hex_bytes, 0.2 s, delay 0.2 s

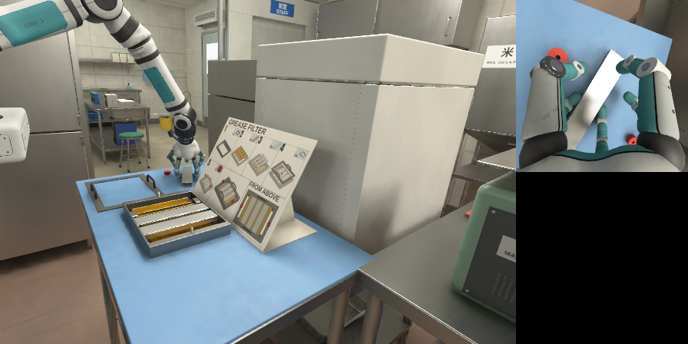R -279 375 1144, -10 88 46, 99 14 -5, 77, tips 0 -46 147, 44 -14 147, 28 38 147, -27 38 147, -44 -14 146. Base. Camera 408, 1 32 95, 100 -4 0

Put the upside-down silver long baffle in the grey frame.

80080080080080080099880083A80A7CF8187FE7E97CA7FE81F7D580082F815800800800800
